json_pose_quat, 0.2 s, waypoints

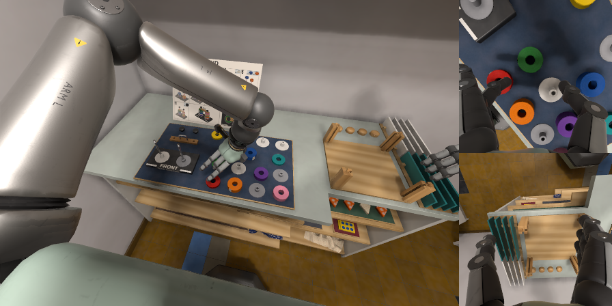R 472 -505 240, 0 0 -100, 0 100 0, 126, tips 0 -75 145, 23 74 147, 0 74 147, -23 74 147. L 518 102 75, 22 27 -94, 77 -64 0, 76, tips 0 47 145, 23 -98 133, 0 -46 146, -23 -99 132. Base. Head 12 50. Camera 130 13 595, 63 13 -77, 20 -98 0
{"right": {"position": [0.472, -0.505, 0.240], "rotation": [0.001, 0.000, -1.000, -0.001], "gripper": 0.126, "thumb": [0.000, -0.075, 0.145], "index": [0.023, 0.074, 0.147], "middle": [0.000, 0.074, 0.147], "ring": [-0.023, 0.074, 0.147]}, "left": {"position": [0.518, 0.102, 0.075], "rotation": [0.077, -0.891, -0.418, -0.159], "gripper": 0.076, "thumb": [0.000, 0.047, 0.145], "index": [0.023, -0.098, 0.133], "middle": [0.000, -0.046, 0.146], "ring": [-0.023, -0.099, 0.132]}, "base": [0.000, 0.000, 0.000], "head": [0.201, 0.873]}

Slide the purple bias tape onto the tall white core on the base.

{"right": {"position": [0.473, -0.504, 0.240], "rotation": [0.000, 0.000, -1.000, -0.001]}, "left": {"position": [0.518, -0.020, 0.075], "rotation": [0.075, -0.886, -0.429, -0.157], "gripper": 0.078, "thumb": [0.000, 0.049, 0.145], "index": [0.023, -0.103, 0.129], "middle": [0.000, -0.047, 0.146], "ring": [-0.023, -0.103, 0.128]}, "base": [0.000, 0.001, -0.001], "head": [0.199, 0.873]}
